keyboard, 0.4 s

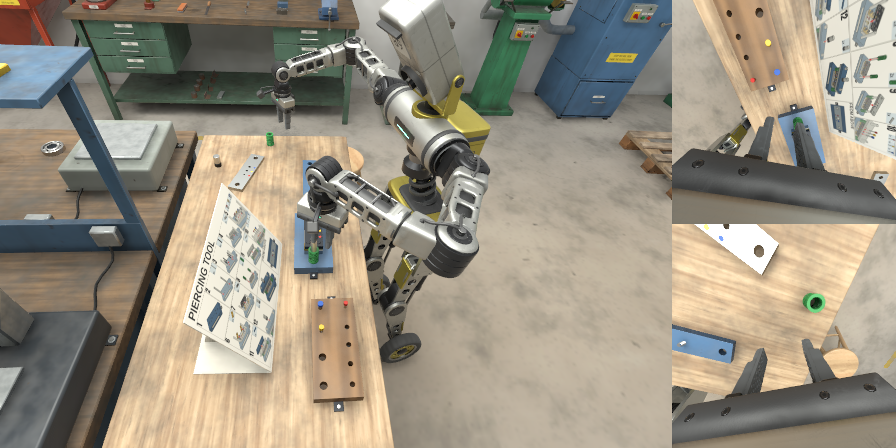R -169 790 1305, 0 100 -1, -55 1 83, 49. L 1 677 581, 0 100 -1, -90 0 44, 29. Base. Camera 921, 4 73 69, 100 -5 0

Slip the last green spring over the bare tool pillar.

R> a58 f31 w30
